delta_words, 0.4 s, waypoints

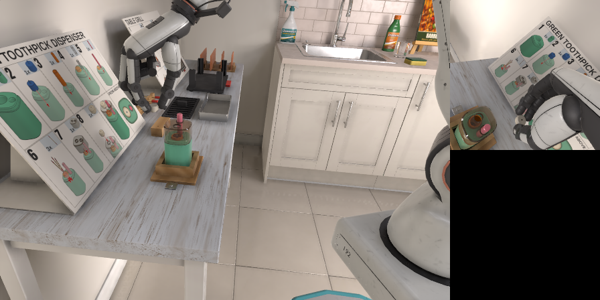R -147 242 650, -1 100 0, -91 -1 -42, 15, tips 21 48 176, 33 85 178, 9 84 178, -14 59 84, -31 58 77. Camera 1208, 3 48 88, 100 -6 0

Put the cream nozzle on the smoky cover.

R right 45 up 65 near 41 cw 14 close 15t501504499i500498499m500499500r500500500l501500500
